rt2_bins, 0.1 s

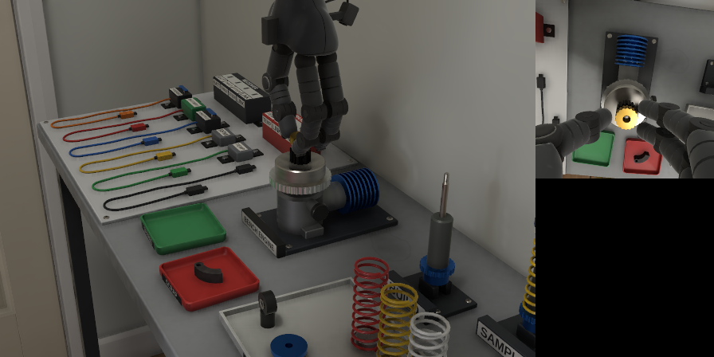R 570 283 145, 0 -1 -100, 38 -92 1, 30, tips 0 -27 176, 15 26 178, -15 26 178. Camera 421 -615 529, 11 89 -45, 99 -12 -1

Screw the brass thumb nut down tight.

0 128 128 128 128 127 168 204 128 128 128 128 128 128 128 128 128
